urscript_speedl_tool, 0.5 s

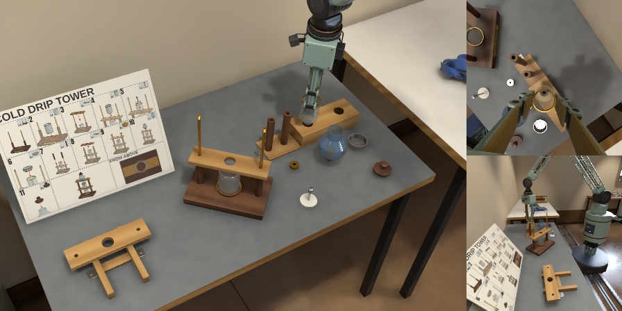R 259 1133 1256, 0 100 0, 25 0 97, 55. Base. Camera 1275, 2 74 67, 100 -3 0

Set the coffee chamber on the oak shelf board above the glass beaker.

speedl(in_tool([0.060, -0.099, -0.178, 0.01, -0.01, -0.32]), a=5)
rq_move(189)
set_base([0.000, 0.000, 0.000])
